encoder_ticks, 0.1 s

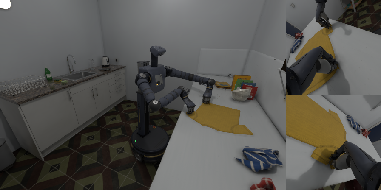R joints 64 26 -72 114 31 -100 81, 520 -58 897, 3 0 -100, 99 -14 3, 0, tips 14 38 124, 22 48 125, 5 49 126, -13 47 121, -28 49 109. L joints 62 51 -60 87 103 -75 -56, 542 226 896, 0 0 -100, -11 99 0, 0, tips 13 -40 125, 22 -50 126, 4 -52 125, -12 -48 122, -28 -49 109. Torso joints 653. Base. Camera 901 -1080 1525, -63 66 -41, 73 68 -1
2771,2349,1223,3340,2399,913,2967,0,14,38,124,22,48,125,5,49,126,-13,47,121,-28,49,109,2756,2630,1368,3038,3216,1197,1410,0,13,-40,125,22,-50,126,4,-52,125,-12,-48,122,-28,-49,109,653,0,0,2048

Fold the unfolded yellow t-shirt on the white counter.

2792,2346,1245,3327,2436,911,2934,0,20,78,102,18,26,113,5,36,119,-13,47,122,-28,49,109,2769,2621,1371,3021,3224,1177,1414,0,21,-82,100,18,-27,114,5,-40,119,-12,-47,122,-27,-49,109,653,0,0,2048
